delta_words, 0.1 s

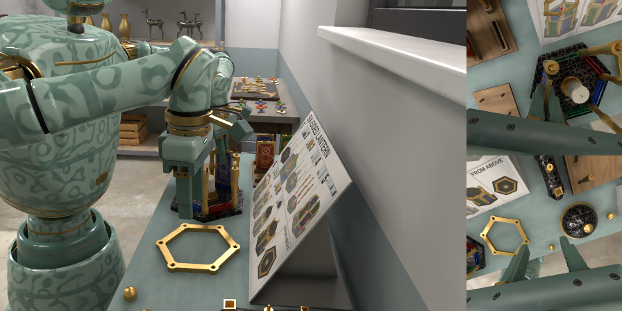R -59 294 516, 1 100 0, -18 0 -98, 52. L -15 406 968, 15 98 -10, -55 0 -84, 4. Base. Camera 516, 1 38 93, 100 -3 0

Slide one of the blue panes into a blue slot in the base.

R right 0 L left 1 down 12 tipaway 0 close 4 B500500500
